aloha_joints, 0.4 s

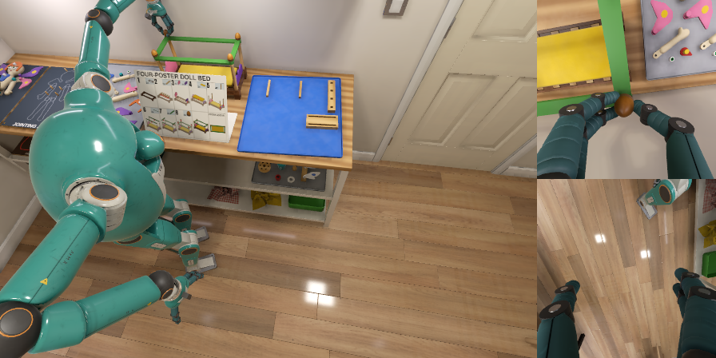R joints 65 134 -113 144 69 -36 -22, 112 -455 64, 1 1 -100, 64 77 1, 126, tips 0 -75 146, 12 74 147, -12 74 147. L joints 45 100 -38 45 -78 94 101, 318 754 244, 1 -1 -100, -75 66 -1, 15, tips 0 15 144, 12 -17 146, -12 -16 145. Torso joints 473. Base. Camera 365 -686 1024, 14 49 -86, 93 -36 -5
[0.788, 1.742, -0.656, 0.779, -1.367, 1.649, 1.755, 0.12, 0.000, 0.015, 0.144, 0.012, -0.017, 0.146, -0.012, -0.016, 0.145, 1.130, 2.332, -1.972, 2.506, 1.205, -0.635, -0.379, 1.00, 0.000, -0.075, 0.146, 0.012, 0.074, 0.147, -0.012, 0.074, 0.147, 0.473, 0.000, 0.000, 0.000]

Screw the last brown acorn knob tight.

[0.795, 1.734, -0.644, 0.766, -1.385, 1.656, 1.258, 0.00, 0.000, -0.003, 0.135, 0.012, 0.000, 0.140, -0.012, -0.001, 0.140, 1.130, 2.332, -1.973, 2.506, 1.204, -0.634, -0.379, 1.00, 0.000, -0.075, 0.146, 0.012, 0.074, 0.147, -0.012, 0.074, 0.147, 0.473, 0.000, 0.000, 0.000]
